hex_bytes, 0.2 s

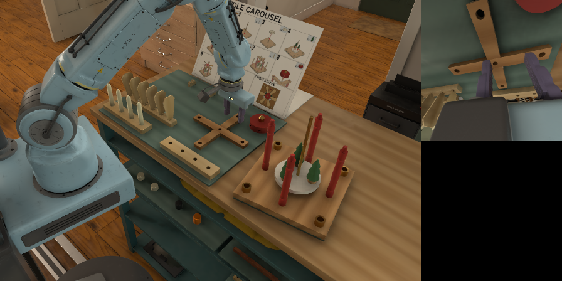R 60 641 881, -1 100 -1, 72 1 -70, 44. Base. Camera 710, 1 65 76, 100 -1 0

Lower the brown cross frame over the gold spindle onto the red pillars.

83D7558BA80281E7BA622800800800
